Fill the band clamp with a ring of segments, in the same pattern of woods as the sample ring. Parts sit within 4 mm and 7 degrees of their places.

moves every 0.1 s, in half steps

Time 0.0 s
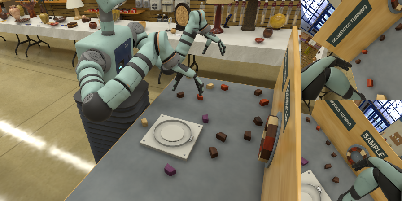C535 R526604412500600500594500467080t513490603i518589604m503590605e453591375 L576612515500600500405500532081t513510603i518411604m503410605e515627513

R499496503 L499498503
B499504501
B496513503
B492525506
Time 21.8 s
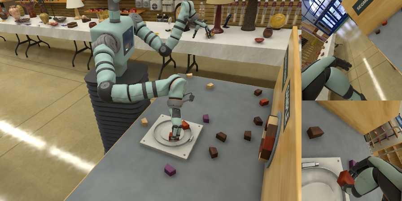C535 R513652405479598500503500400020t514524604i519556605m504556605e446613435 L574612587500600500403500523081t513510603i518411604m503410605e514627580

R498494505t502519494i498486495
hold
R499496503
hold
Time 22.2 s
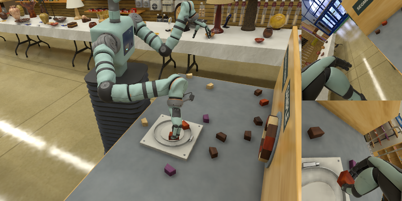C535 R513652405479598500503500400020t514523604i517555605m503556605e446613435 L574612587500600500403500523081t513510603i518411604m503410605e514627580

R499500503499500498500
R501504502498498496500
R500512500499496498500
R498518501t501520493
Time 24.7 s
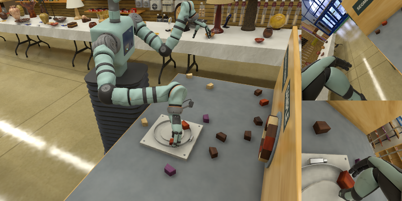C535 R513660405480598499505500400042t513512604i518566605m503566605e446617436 L574612587500600500403500523081t513510603i518411604m503410605e514627580

R501458506
R515450528499496498500
R529452555498492496500
R543470584500490496500
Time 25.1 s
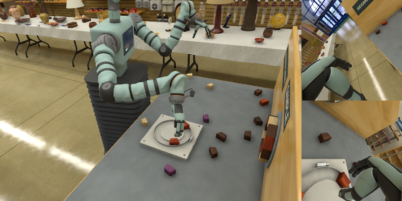C535 R516652411482598498508499400042t513512604i517567605m503566605e448615435 L574612587500600500403500523081t513510603i518411604m503410605e514627580

R557488604502486495500
R561496609502484495500
R562496611502484495500e563500520
R560494611502484495500e567482519
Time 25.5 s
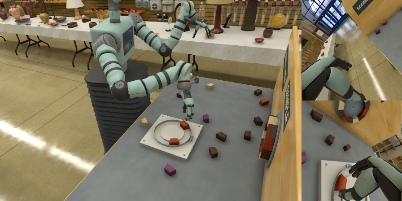C535 R530651434486599497519499402042t513512604i517567605m503566605e459616439 L574612587500600500403500523081t513510603i518411604m503410605e514627580

R560494611502484495500e571474521
R560496611502486495500e576472528
R560496611502486495500e576470534
R560496611504484494500e574484544
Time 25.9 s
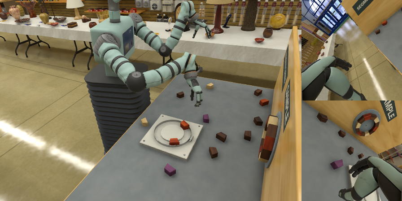C535 R545651462490599496532499405042t513512604i517567605m503566605e476610446 L574612587500600500403500523081t513510603i518411604m503410605e513627580

R559496609504484494500e571504556
R559496609502484495500e568514566
R560494611502484495500e565514574
R557496610504484494500e561512578
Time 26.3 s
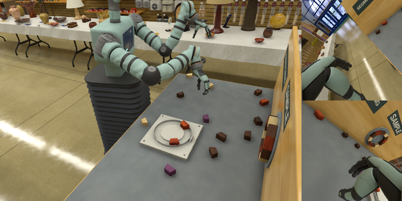C535 R557651483493600496542500409042t513512604i517567605m503566605e491611460 L574612587500600500403500523081t513510603i518411604m503410605e513627579

R557496610504484494500e554510583
R559496609504484494500
R558500608504484494500
R551518596502486495500
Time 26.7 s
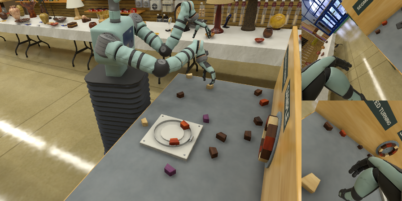C535 R572651511497600498554500416042t513512604i517567605m503566605e502612480 L574612587500600500403500523081t513510603i518411604m503410605e513627579

R542534580502488495500
R529536557502490495500
R520528535503494497500
R509514516
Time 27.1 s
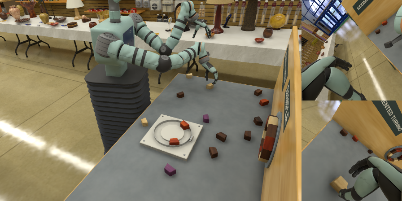C535 R578658522499600499558500419042t513512604i517567605m503566605e506613494 L574612587500600500403500523081t513510603i518411604m503410605e513627579

hold
hold
hold
hold
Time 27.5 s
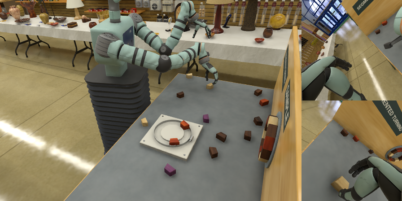C535 R579659522500600500559500419042t513512604i517567605m503566605e506613495 L574612587500600500403500523081t513510603i518411604m503410605e513626579

R497498497
hold
R495498498
hold
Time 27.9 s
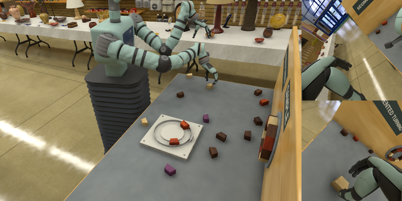C535 R579659522500600500559500419042t513512604i517567605m503566605e506613494 L574612587500600500403500523081t513510603i518411604m503410605e513627579

hold
hold
R498514501t500506500i500495500m500495500
R499530503499500498500t500511500i500489500m500489500
R498526501t500512500i500488500m500488500
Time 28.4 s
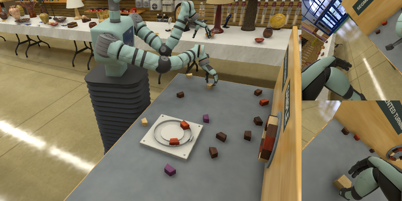C535 R579662522500600500559500419038t513514605i517564605m503564605e505615495 L574612587500600500403500523081t513510603i518411604m503410605e513627579

R496514500t500503500i500496500m500498500
R496504500t500506499i500496499m500498499
Rt501514496i500492497m500496498
R498498501t502521493i500487496m500493498
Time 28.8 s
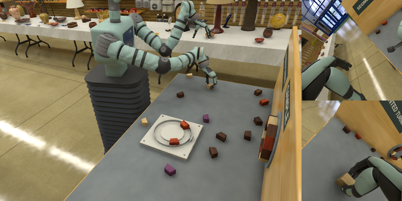C535 R579665522500600500559499419023t513522604i518556605m503557605e505616495 L574612587500600500403500523081t513510603i518411604m503410605e513627579

hold
Rt502519494i499487496m501493498
R496494500
R497482499
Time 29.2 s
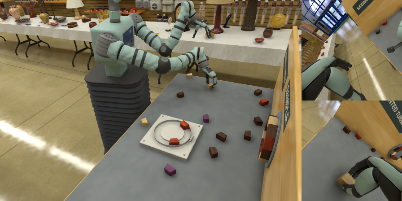C535 R579665522500600499559499419020t513524604i518556605m503556605e505616495 L574612587500600500403500523081t513510603i518411604m503410605e513627579

R496468495500498500500
R481452476502490499500
R462442449502480499500
R445446419500470500500
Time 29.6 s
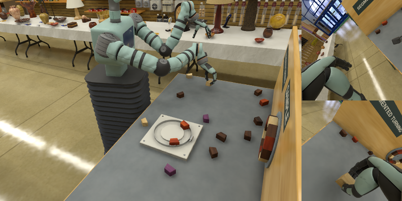C535 R575656517501600500565499424020t513523604i517556605m504556605e503615484 L575612588500600500403500523081t513510603i518411604m503410605e513626579

R432458401501464502500
R425476393501462502500
R425490393498460501500
R424496396498460501500
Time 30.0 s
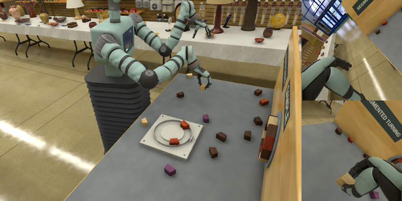C535 R562651496501600501582499443020t513523604i517556605m504556605e485614455 L574612587500600500403500523081t513510603i518411604m503410605e513626579

R423498399499460503500
R423498399499458503500
R423498399501458502500
R421498399501460502500
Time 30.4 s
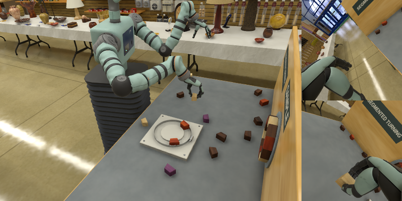C535 R544651470501600500597500475020t513523604i517556605m504556605e457608436 L574612587500600500403500523081t513510603i518411604m503410605e513626579

R419498400501460502500
R420498402500460500500
R420498402500460500500
R419496405501460502500
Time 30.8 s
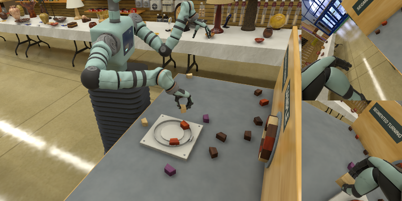C535 R528651450500600501600500502020t513523604i517556605m504556605e433591430 L574612587500600500403500523081t513510603i518411604m503410605e514627580

R419496405498460501500
R419496405498460501500
R420496406500460500500
R427496418500464500500
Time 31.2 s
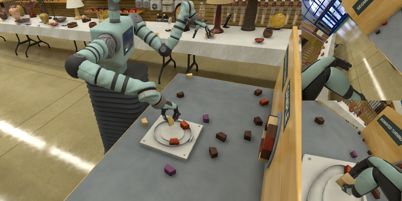C535 R511651428500600500595500532020t513523604i517556605m504556605e422580432 L574612587500600500403500523081t513510603i518411604m503410605e514627580

R436498434500470500500e478524501
R451502454500476500500e484538498
R466506471500484500500e490540498
R482504488e495530498
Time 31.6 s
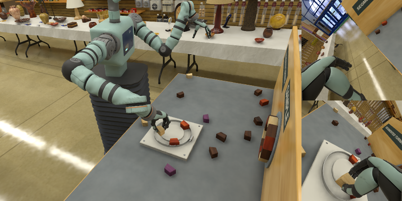C535 R498652413501600501586499551020t513523604i517555605m504556605e418585431 L574612587500600500403500523081t513510603i518411604m503410605e514627580

Re500510500
R495498504
hold
hold
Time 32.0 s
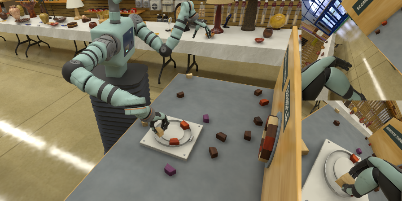C535 R498652413501600501585499552020t513523604i517555605m504556605e418586432 L574612587500600500403500523081t513510603i518411604m503410605e514627579

hold
hold
R496496506
Ri500487496m500492497
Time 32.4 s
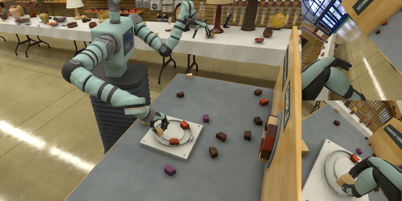C535 R497652413501600501585499552020t513523604i517555605m504556605e418586432 L574612587500600500403500523081t513510603i518411604m503410605e514627579

R498494505
hold
hold
R497496503500498500500
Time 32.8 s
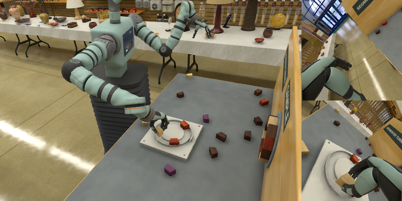C535 R498652413500600500585499552020t513523604i518555605m504556605e418586432 L574612587500600500403500523081t513510603i518411604m503410605e514627579

R499500503
R501504502
R500512500e499528498
R499518503e500536500
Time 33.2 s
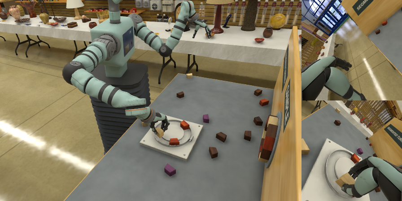C535 R498654413500600501585499553020t513523604i518555605m504556605e418589431 L574612587500600500403500523081t513510603i518411604m503410605e514627579

R497520503e500532500
R497522503
R497520503
R498514501
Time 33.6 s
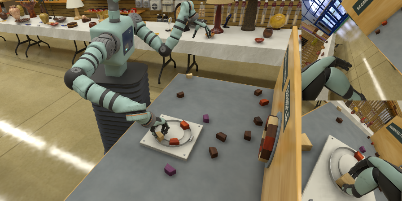C535 R498659413500600501585499553020t513523604i518555605m504556605e418595431 L574612587500600500403500523081t513510603i518411604m503410605e513627580

R498506501
hold
hold
R497496503
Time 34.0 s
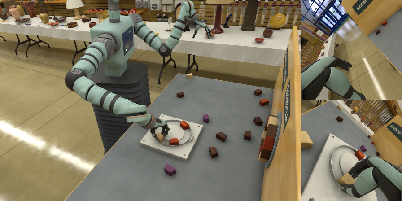C535 R498661413500600501585499553019t513523604i518555605m504556605e418596431 L574612587500600500403500523081t513510603i518411604m503410605e513627580

hold
R499496503t501510498i500494499m500496499
Rt499500500i500499500m500499500
Rt500499500i500501500m500501500
Rt500499500i500502500m500502500
Rt500499500i500502500m500503500
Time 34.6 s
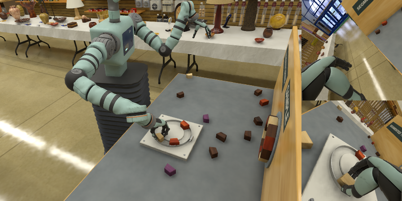C535 R498661413500600501585499553023t513521604i518557605m504557605e418596431 L574612587500600500403500523081t513510603i518411604m503410605e513627580

Rt500498500i500503500m500503500
Rt500491500i500508500m500508500
Ri500508500
Rm500506500
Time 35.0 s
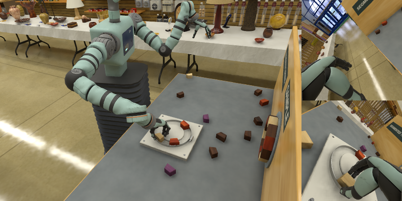C535 R498661413500600501585499553036t513515605i518564605m504564605e418596431 L574612587500600500403500523081t513510603i518411604m503410605e513627580

hold
hold
hold
R497484503
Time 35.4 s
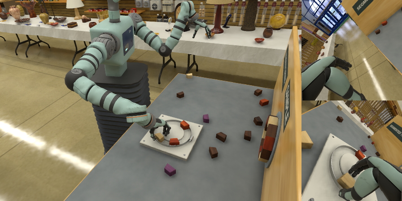C535 R498661413500600501585499553042t513512604i518566605m503567605e418596431 L574612587500600500403500523081t513510603i518411604m503410605e513627580

R497464503
R508452514500496500500e502488499
R528452534500490500500e512500497
R550464559500484500500 Le502502499
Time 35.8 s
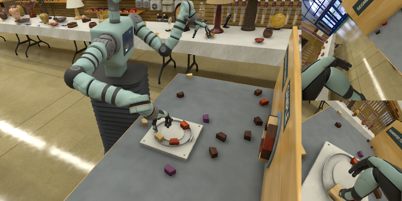C535 R502652418500600500582500557042t513512604i518566605m503567605e419593431 L574612587500600500403500523081t513510603i518411604m503410605e514627579

R570482580500478500500
R577490595500476500500
R575498600500474500500
R571496602499474498500
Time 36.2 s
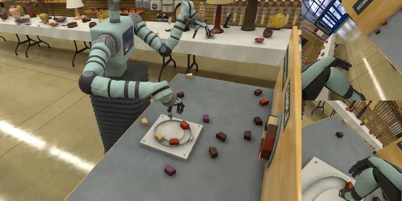C535 R519651439500600500570500572042t513512604i518566605m503567605e431599430 L574612587500600500403500523081t513510603i518411604m503410605e514627580

R568496605499474498500
R565496607502474499500
R561496609502476499500
R556496613501476497500
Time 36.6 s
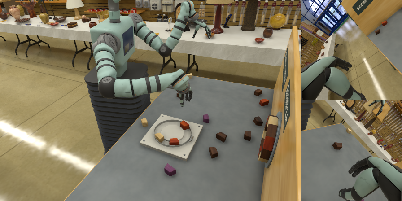C535 R533651463500600500554500584042t513512604i518566605m503567605e449608433 L574612587500600500403500523081t513510603i518411604m503410605e514627580

R553496615499474498500
R546494615500474500500
R543494617502476499500
R539496618502476499500
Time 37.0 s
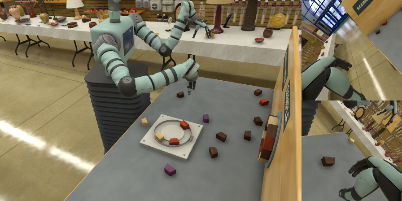C535 R544651489499600500537500593042t513512604i518566605m503567605e467613441 L574612587500600500403500523081t513510603i518411604m503410605e514627580

R533498619499474498500
R529496621499474498500
R525496622502474499500
R522496624502476499500
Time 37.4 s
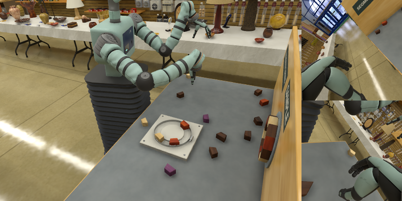C535 R550651516499600500517500599042t513512604i518566605m503567605e484615455 L574612587500600500403500523081t513510603i518411604m503410605e513627579

R515496624499476498500
R511496624499474498500
R506496624502474499500
R503508617502478499500
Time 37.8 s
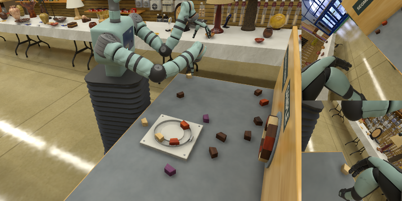C535 R552651544499600500497500600042t513512604i518566605m503567605e498615473 L574612587500600500403500523081t513510603i518411604m503410605e513627579

R499528601502480499500
R498536580502484499500
R497532554499490498500
R496520530499494498500
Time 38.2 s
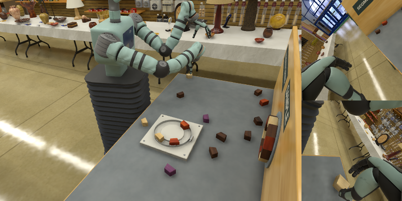C535 R552658559500600499486501599042t513512604i518566605m503567605e503618489 L574612587500600500403500523081t513510603i518411604m503410605e513627579

R496508511
hold
hold
hold
hold
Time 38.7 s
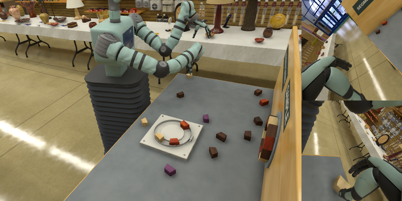C535 R552659560500600500486500599042t513512604i518566605m503567605e503619491 L574612587500600500403500523081t513510603i518411604m503410605e513627579

hold
R501496497
hold
R497498499
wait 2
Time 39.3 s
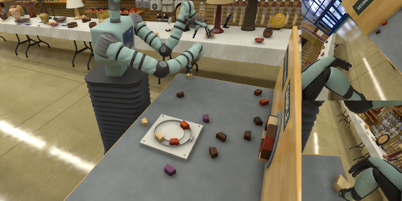C535 R552659560500600500486500599042t513512604i518566605m503567605e503619491 L574612587500600500403500523081t513510603i518411604m503410605e513627579

R497514499t500504500i500497500m500497500
R499530498502500499500t500509500i500492500m500492500
R497526499t500513500i500488500m500488500
R498514501t500506500i500493500m500494500
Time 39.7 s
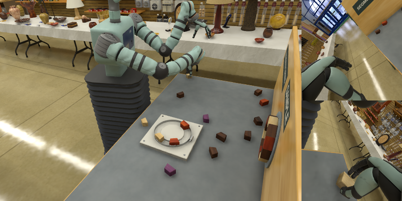C535 R552664559500600501486499599028t513519605i518560605m503560605e502621491 L574612587500600500403500523081t513510603i518411604m503410605e513627579

R498504501t500506499i500496499m500498499
Rt501513497i499493498m500497499
Rt502521493i499488496m500494498
hold
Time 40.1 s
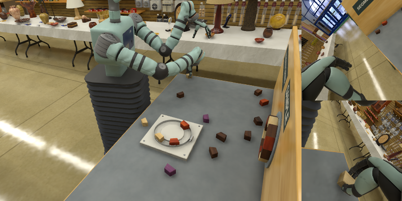C535 R552665560500600500486500599021t513523604i518557605m503557605e502622491 L574612587500600500403500523081t513510603i518411604m503410605e513627579

Rt502519493i500486496m500492497
hold
R498484501
R496468495500502500500
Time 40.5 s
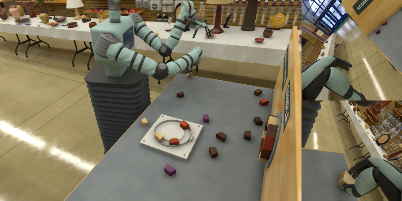C535 R552665560500600501486500599020t513524604i518556605m503557605e502621491 L574612587500600500403500523081t513510603i518411604m503410605e513627579

R493452470500514500500
R490442439500526500500
R484446409500538500500
R480458384500550500500
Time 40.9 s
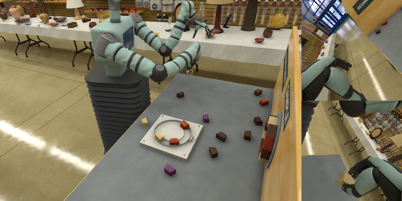C535 R551653547501600500505500600020t513524604i518556605m503557605e498618476 L574612587500600500403500523081t513510603i518411604m503410605e513627579

R478476376501554502500
R478492374501554502500
R478498376500552500500
R477498379500552500500
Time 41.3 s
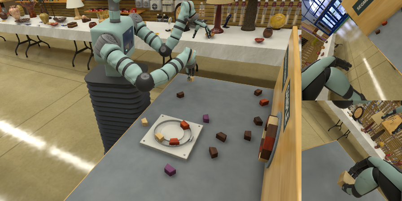C535 R547651519501600501545499589020t513524604i518556605m503557605e481616452 L574612587500600500403500523081t513510603i518411604m503410605e513627579

R477498379499554503500e417488436
R477498379499554503500
R478498381500552500500
R476498382498552501500
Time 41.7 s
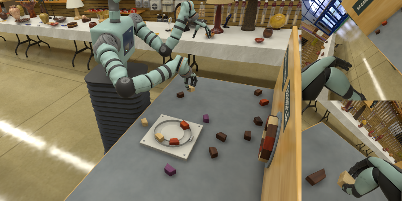C535 R542651491501600501577499563020t513524604i518556605m503557605e462612439 L574612587500600500403500523081t513510603i518411604m503410605e514627579

R475498380498554501500
R476498382498554501500
R474496382498554501500
R474496380500552500500
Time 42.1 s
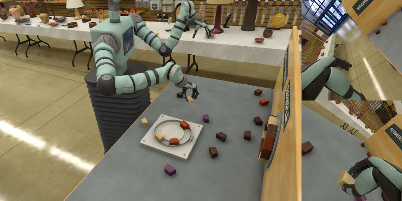C535 R537651464500600500597500526020t513524604i518556605m503557605e446604432 L574612587500600500403500523081t513510603i518411604m503410605e514627579

R474498380500552500500
R474496382498554501500
R474496382497554499500
R473498385497552499500
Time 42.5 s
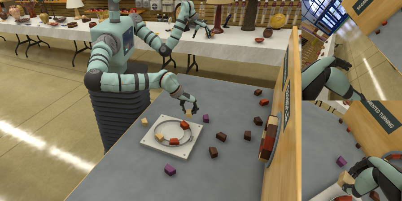C535 R532651436501600501599499485020t513524604i518556605m503557605e436596430 L574612587500600500403500523081t513510603i518411604m503410605e514627580

R474498396498548501500
R477498412498540501500
R483500437498528501500
R489504461498520501500
